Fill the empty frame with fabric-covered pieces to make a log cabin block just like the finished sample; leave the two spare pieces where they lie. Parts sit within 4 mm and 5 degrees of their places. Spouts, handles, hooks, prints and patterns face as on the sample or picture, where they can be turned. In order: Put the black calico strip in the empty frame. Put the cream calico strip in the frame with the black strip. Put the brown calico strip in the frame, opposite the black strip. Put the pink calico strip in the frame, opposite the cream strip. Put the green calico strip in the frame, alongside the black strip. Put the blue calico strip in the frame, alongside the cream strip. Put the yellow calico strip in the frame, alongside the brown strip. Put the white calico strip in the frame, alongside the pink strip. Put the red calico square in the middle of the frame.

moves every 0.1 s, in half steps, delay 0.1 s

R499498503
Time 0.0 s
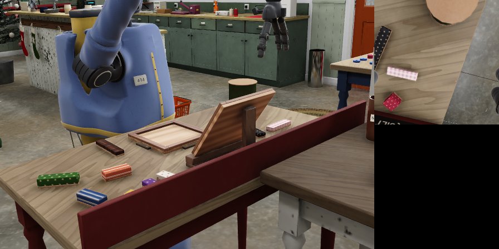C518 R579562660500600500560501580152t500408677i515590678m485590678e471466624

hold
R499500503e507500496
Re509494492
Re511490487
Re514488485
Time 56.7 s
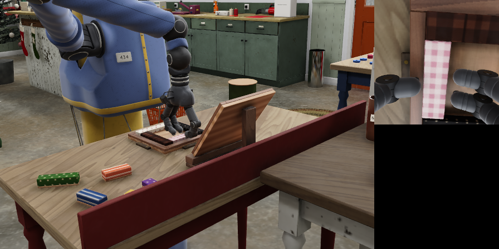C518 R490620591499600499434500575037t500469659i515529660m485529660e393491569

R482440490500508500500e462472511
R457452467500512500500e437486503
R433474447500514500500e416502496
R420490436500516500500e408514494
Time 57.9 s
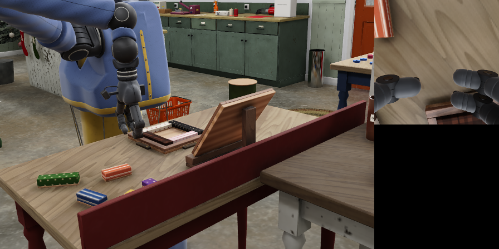C518 R453608561500600500456500590037t500470658i515529660m485529660e346493572

R419498439498516501500e434524511
R421498438498516501500e437524512
R421496438498514501500e443524513
R421496438498514501500e447524513
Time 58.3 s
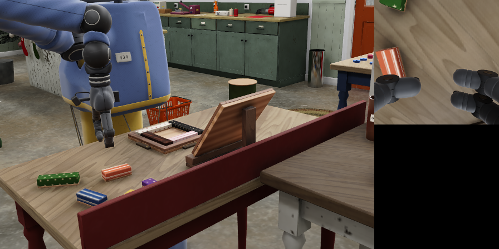C518 R435609546500600500467500594037t500470658i515529660m485529660e331497575

R419498439499516503500e452522513
R421496438498516501500e456522512
R424498438498514501500e462522511
R432502448498514501500
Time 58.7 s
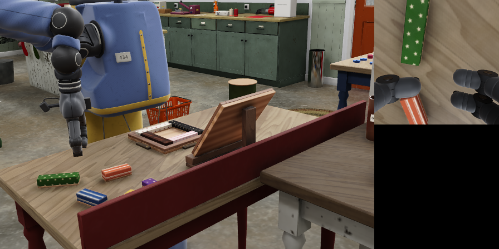C518 R417609532500600501478499598037t500470658i515529660m485529660e319502578

R447506457498514501500
R465510472498510501500
R479510484499506503500
R490504494
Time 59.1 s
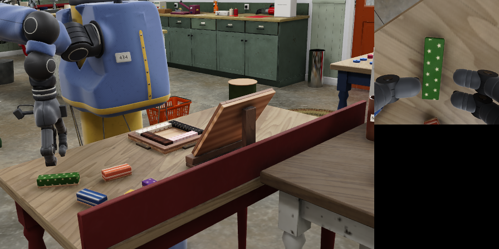C518 R404610521501600500488500599037t500470658i515529660m485529660e313506580

R498498501498502501500
hold
hold
hold
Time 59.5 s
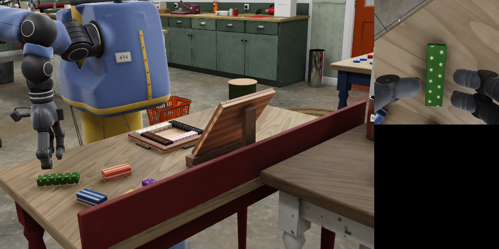C518 R402611519500600500490500600037t500470658i515529660m485529660e313507580

R508512505
R512528504
R514538503e516508488
R511536503
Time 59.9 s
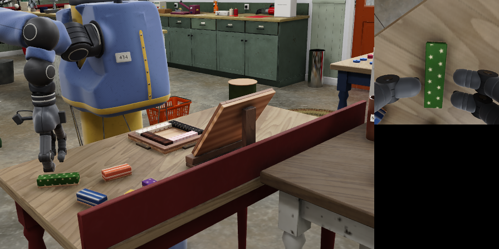C518 R403614520500600500490500600037t500470658i515529660m485529660e314508579

R508526505
R502516503
R499506503
hold
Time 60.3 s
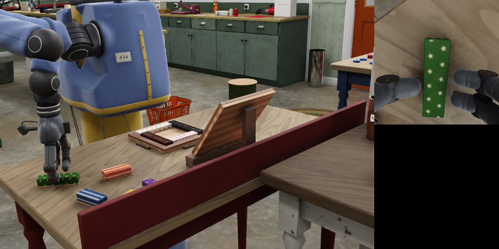C518 R405621520500600500490500600037t500470658i515529660m485529660e316509577

hold
hold
Rt500505500i500495500m500495500
hold
hold
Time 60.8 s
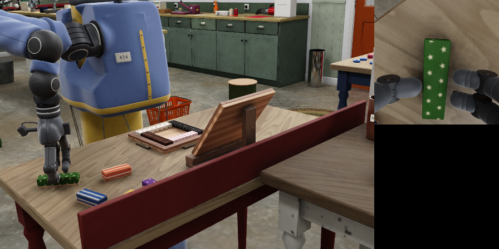C518 R404622520500600500490500600033t500472658i515527660m485527660e316510577

Rt500503500i500495500m500495500
Ri500495500m500495500
Rt500503500i500495500m500495500
Rt500499500i500500501m500500501
Rt500502498i500498499m500498499
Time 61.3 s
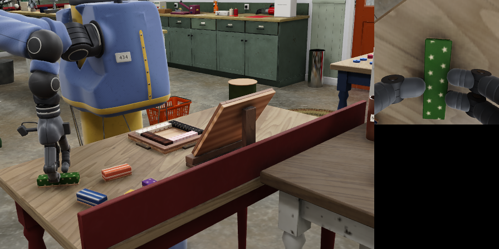C518 R404622520500600500490500600024t500475659i515522660m485522660e316510577

Rt500506496i500495497m500495497
Rt500503498i500497498m500497498
Rt500505498i500496498m500496498
Rt500506498i500495498m500495498
hold
Rt500507497i500494498m500494498
hold
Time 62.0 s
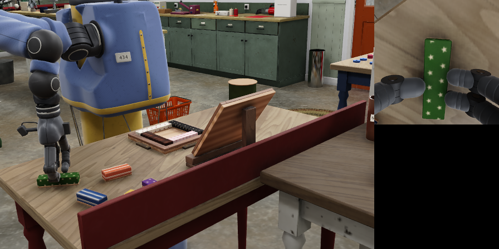C518 R404622520500600500490500600024t500475659i515521660m485521660e316510577

hold
R499496503
R501492502t500509496i500493497m500493497
R501488502
R502474503498502501500t500510495i500492496m500492496
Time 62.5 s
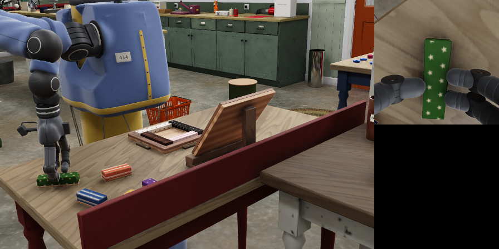C518 R404621519500600500490500600024t500475659i515521660m485521660e316510577

R501454506498508501500
R512440516501512502500
R530436535501518502500
R550452556499520503500e522472498
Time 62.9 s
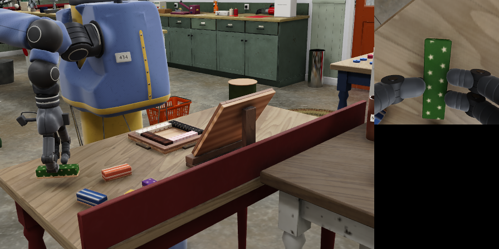C518 R405613521499600500495500600024t500475659i515521660m485521660e315507578

R564474572499520503500e531476493
R571490581501520502500e537484487
R572498583503522501500e540488485
R572498583503522501500e545488485
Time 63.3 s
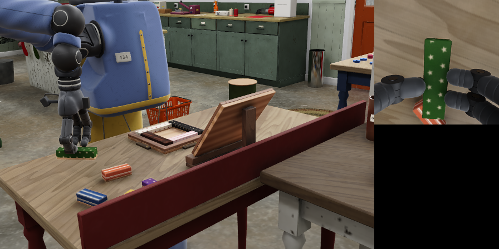C518 R416607532498600499509501600024t500475659i515521660m485521660e322501577

R572498585501520502500e549486485
R573498584501520502500e551486484
R573498584502520499500e554488484
R573498584502520499500e556488485
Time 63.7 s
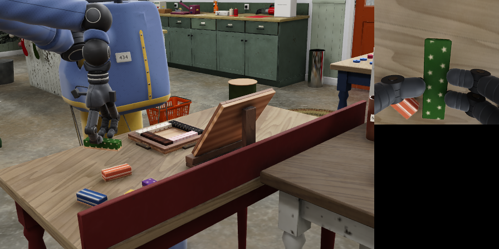C518 R431607550496600499525502597024t500475659i515521660m485521660e333497574

R573498584503520501500e565488484
R573498584503522501500e571488486
R575496583503522501500e572488488
R573498584503520501500e574490488
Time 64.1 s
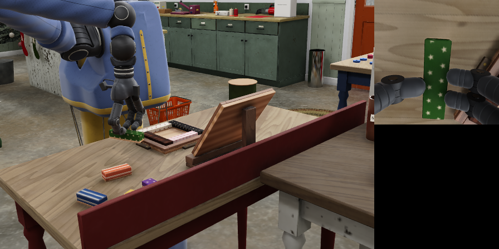C518 R449608570495600500542502591024t500475659i515521660m485521660e348492572

R573498584502520499500e575492490
R572496583502522499500e577494492
R572498583503522501500e580496494
R575498583503520501500e584496496
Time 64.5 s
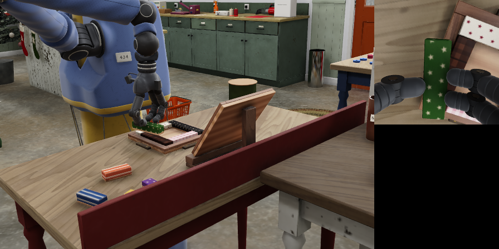C518 R464608588495600501556502583024t500475659i515521660m485521660e366489570

R573498584503520501500e586498500
R567500577503520501500e576500499
R554506563502520499500e564508499
R539510546502518499500e546514496
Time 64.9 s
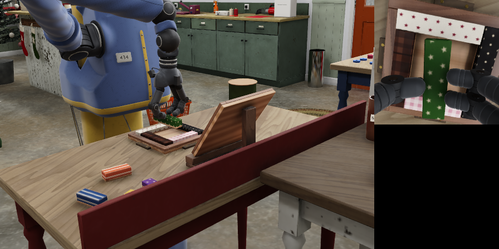C518 R480608605494600503568502573024t500475659i515521660m485521660e386487571

R525514530502514499500e529518494
R515510517502508499500e513514495
hold
hold
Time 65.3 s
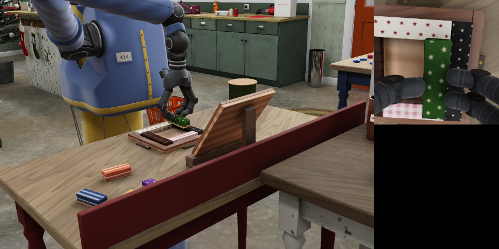C518 R486611612494600504575501566024t500475659i515521660m485521660e395489570

hold
R501500502
R503504501
R504508500
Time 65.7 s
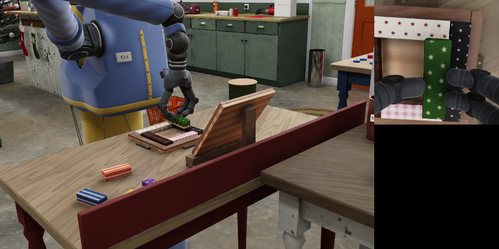C518 R486611612495600505575501566024t500475659i515521660m485521660e395489570

R504508500
R504508502
R502508503
R501508502
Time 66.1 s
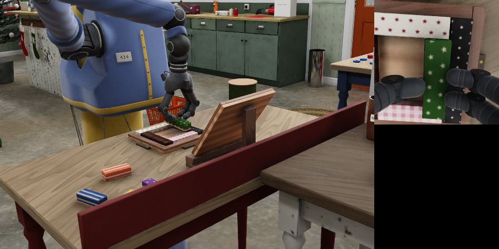C518 R487613612494600505575501566024t500475659i515521660m485521660e396491570

R502506499
R502506499496500498500
R499506503490500492500
R497506507488500491500
